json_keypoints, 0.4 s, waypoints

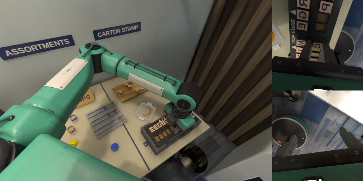R 347 -531 306, 0 0 -100, 0 -100 0, 110. L 422 -29 75, 0 0 -100, -61 -79 0, 32. Base. Head 22 45. Camera 129 28 564, 65 26 -71, 37 -93 0
{"right": {"points": [347.1, -531.4, 426.0, 346.7, -466.1, 306.2, 346.8, -596.1, 305.8]}, "left": {"points": [421.5, -29.1, 194.8, 405.8, -50.1, 74.9, 437.5, -8.9, 74.8]}, "base": [0.0, 0.0, 0.000], "head": [0.377, 0.792]}

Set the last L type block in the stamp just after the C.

{"right": {"points": [346.2, -531.2, 426.9, 346.0, -466.0, 307.0, 346.1, -596.0, 306.8]}, "left": {"points": [422.3, -28.2, 210.1, 406.1, -49.7, 90.2, 438.5, -7.6, 90.1]}, "base": [0.2, 0.0, 0.000], "head": [0.374, 0.792]}
